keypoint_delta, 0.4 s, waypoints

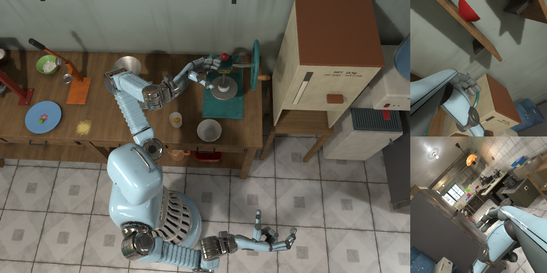R 206 1101 127, 47 11 87, 88 5 -48, 108, tips 16 23 127, 26 155 127, 7 155 127, -10 64 77, -21 61 68. L -2 924 636, 97 13 -20, -16 -24 -96, 108, tips 16 -23 126, 25 -155 127, 7 -155 127, -11 -156 122, -28 -156 103. Camera 1571, -4 92 39, 100 4 0

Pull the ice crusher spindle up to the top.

R497504505509501496493496505t500508501i500488500m500488500r500499495l501499495 L503496496500510509496502493t500492502i500512500m500512500r500511500l500508503
